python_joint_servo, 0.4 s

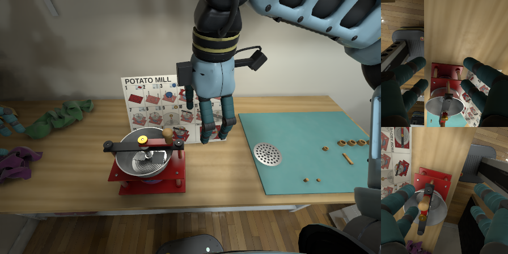R joints 118 34 -79 113 -59 104 77, 340 -78 1188, 2 1 -100, -99 -13 -3, 79, tips 18 -48 131, 19 48 131, -19 48 131, -19 -48 131. L joints 118 82 -95 103 -71 108 24, 401 389 1126, -1 -17 -99, 100 -1 -1, 50, tips 19 33 131, 19 -33 131, -19 -33 131, -19 33 131. Torso joints 714. Base. Camera 130 -12 1411, 64 -11 -76, -16 -99 0
right.servo_j([2.053, 0.602, -1.377, 1.970, -1.033, 1.809, 1.345])
right.gripper.move(0.079)
right.move_thumb(0.018, -0.048, 0.131)
right.move_index(0.019, 0.048, 0.131)
right.move_middle(-0.019, 0.048, 0.131)
right.move_ring(-0.019, -0.048, 0.131)
left.servo_j([2.063, 1.438, -1.665, 1.790, -1.246, 1.877, 0.425])
left.gripper.move(0.050)
left.move_thumb(0.019, 0.033, 0.131)
left.move_index(0.019, -0.033, 0.131)
left.move_middle(-0.019, -0.033, 0.131)
left.move_ring(-0.019, 0.033, 0.131)
torso.move(0.714)
base.move(0.000, 0.000, 0.000)

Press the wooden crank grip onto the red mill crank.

right.servo_j([2.124, 0.709, -1.418, 2.038, -0.963, 1.812, 1.308])
right.gripper.move(0.080)
right.move_middle(-0.019, 0.047, 0.131)
left.servo_j([2.065, 1.435, -1.664, 1.786, -1.247, 1.880, 0.424])
left.gripper.move(0.049)
left.move_middle(-0.019, -0.032, 0.131)
torso.move(0.713)
